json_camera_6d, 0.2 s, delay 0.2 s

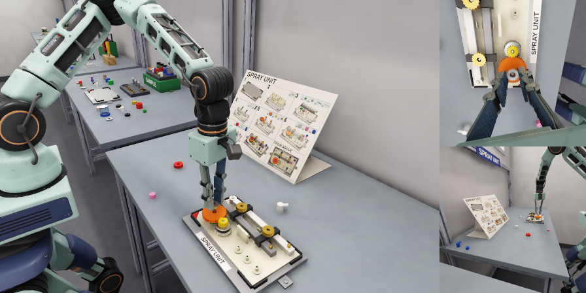R -14 126 684, 1 89 46, -67 35 -66, 22. Base. Camera 525, -1 -88 -47
{"arm": {"position": [-0.014, 0.126, 0.684], "rotation": [0.747, 0.306, -0.591, -0.665, 0.350, -0.659], "gripper": 0.022}, "base": [0.000, 0.000, 0.000]}

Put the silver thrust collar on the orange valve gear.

{"arm": {"position": [-0.014, 0.142, 0.692], "rotation": [0.746, 0.306, -0.591, -0.666, 0.351, -0.659], "gripper": 0.000}, "base": [0.000, 0.000, 0.000]}
